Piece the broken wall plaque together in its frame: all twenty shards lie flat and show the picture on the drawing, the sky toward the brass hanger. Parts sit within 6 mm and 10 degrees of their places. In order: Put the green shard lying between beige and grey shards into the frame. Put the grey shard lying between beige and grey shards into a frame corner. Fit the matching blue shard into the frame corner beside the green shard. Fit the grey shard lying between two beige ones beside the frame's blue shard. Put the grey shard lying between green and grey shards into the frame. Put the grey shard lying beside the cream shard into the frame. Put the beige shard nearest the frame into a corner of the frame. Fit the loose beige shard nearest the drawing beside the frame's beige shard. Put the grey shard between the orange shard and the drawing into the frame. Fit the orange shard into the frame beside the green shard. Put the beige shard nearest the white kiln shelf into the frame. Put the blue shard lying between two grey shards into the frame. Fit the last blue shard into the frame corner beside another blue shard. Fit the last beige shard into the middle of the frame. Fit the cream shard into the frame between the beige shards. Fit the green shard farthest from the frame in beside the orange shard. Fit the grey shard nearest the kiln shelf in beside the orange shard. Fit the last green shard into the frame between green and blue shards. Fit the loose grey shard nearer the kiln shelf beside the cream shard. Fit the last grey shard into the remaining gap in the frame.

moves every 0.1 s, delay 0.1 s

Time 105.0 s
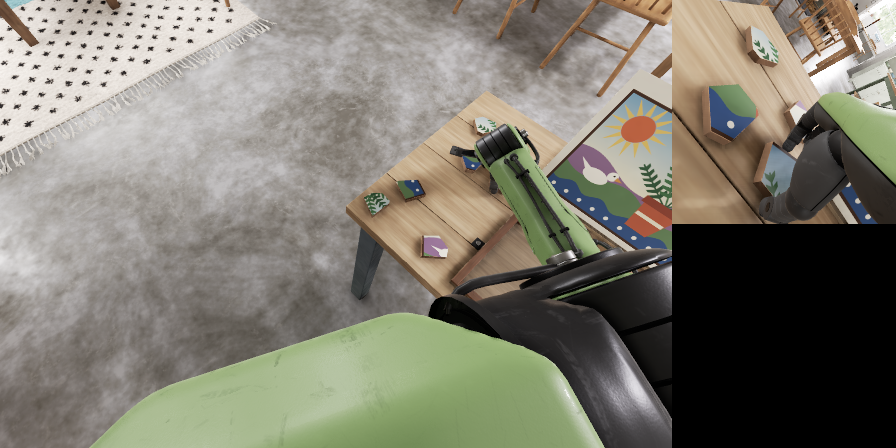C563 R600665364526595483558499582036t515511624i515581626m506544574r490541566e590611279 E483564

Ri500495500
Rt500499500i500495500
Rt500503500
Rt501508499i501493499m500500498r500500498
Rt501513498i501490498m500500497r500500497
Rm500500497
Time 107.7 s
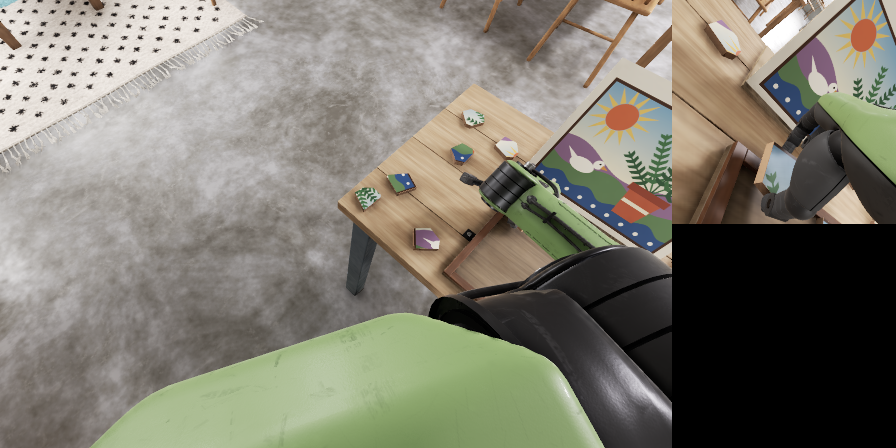C564 R604656334530594482577488563032t515515624i515578625m507545563r490542556e605600264 E483564

B473501467
hold
R497501506
R497501506
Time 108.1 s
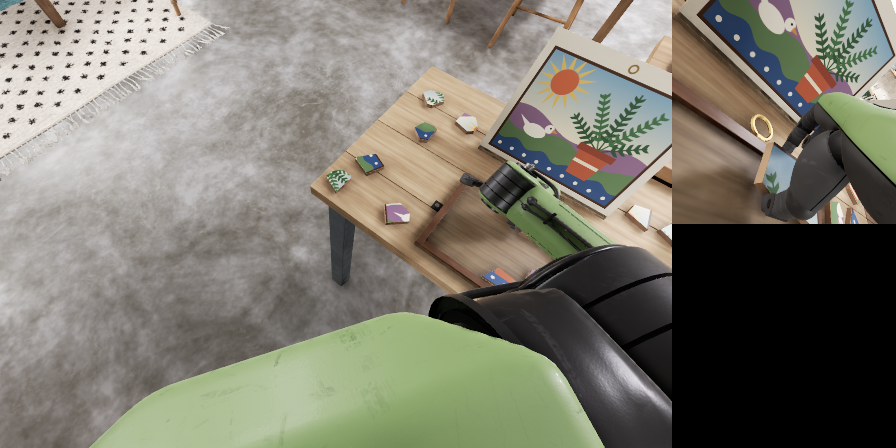C563 R603656335529594483576488563032t515515624i515578625m507545563r490542556e605600263 E483564

hold
hold
hold
hold
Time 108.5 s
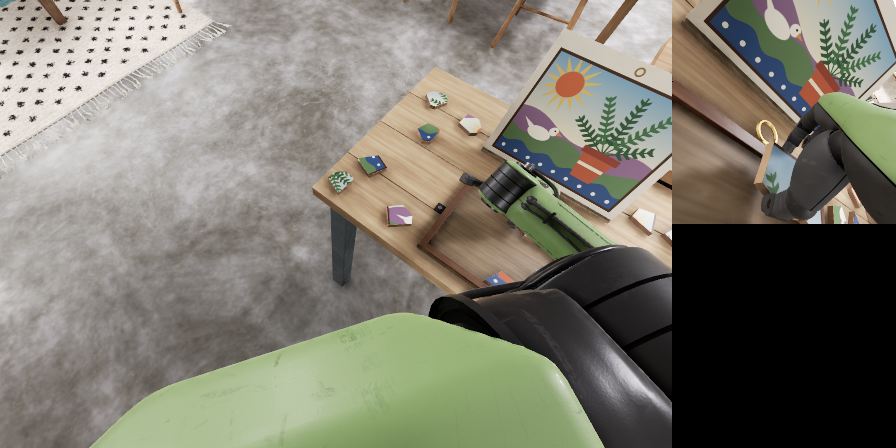C563 R603656335529594483577488563032t515515624i515578625m507545563r490542556e605600263 E483564

hold
hold
hold
R500502497
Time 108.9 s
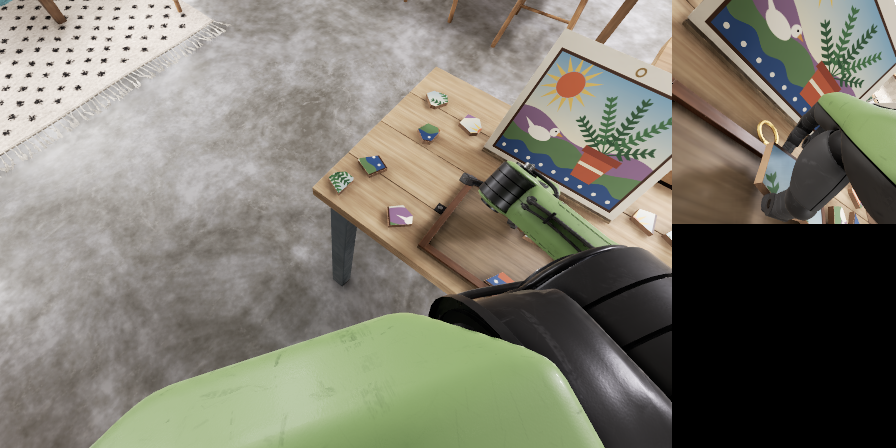C563 R603656335529594483577488563032t515515624i515578625m507545563r490542556e605600263 E483564

R500505496500499501500
R500507497
R500506499500500501500
R500505500
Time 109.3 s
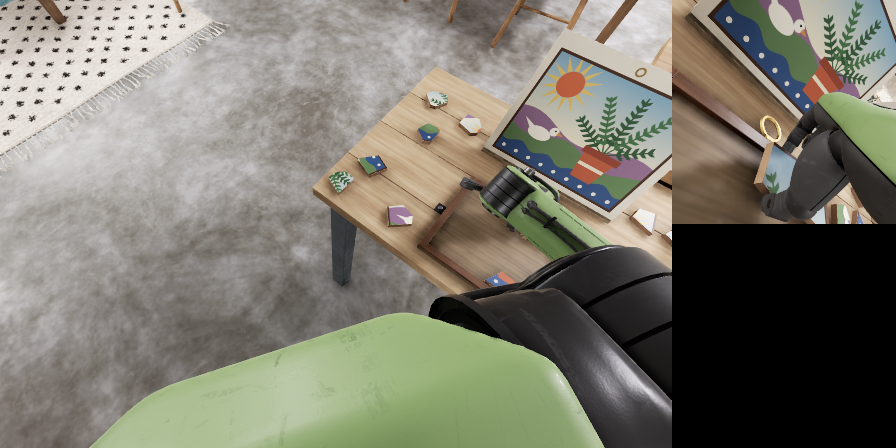C563 R603658334529594483576489564032t515515624i515578625m507545563r490542556e605600261 E483564

R500505501500500501500
R499505500500500501500
R499505500
R500503500
